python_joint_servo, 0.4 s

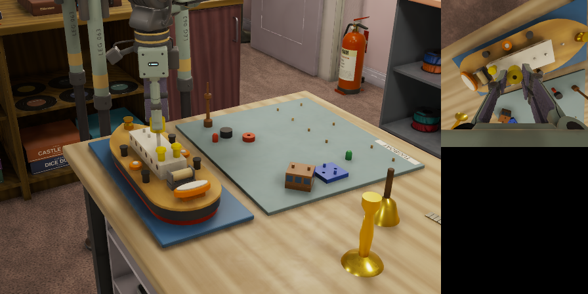R joints -21 108 87 92 72 92 44, 702 -242 152, 0 0 -100, -90 44 0, 28. Torso joints 584. Base. Camera 1593 -656 587, -75 47 -46, 53 85 0
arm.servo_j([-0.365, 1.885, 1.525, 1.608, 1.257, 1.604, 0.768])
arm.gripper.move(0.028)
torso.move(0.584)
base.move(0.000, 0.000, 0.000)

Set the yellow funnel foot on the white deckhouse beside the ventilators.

arm.servo_j([-0.366, 1.871, 1.538, 1.620, 1.271, 1.588, 0.763])
arm.gripper.move(0.019)
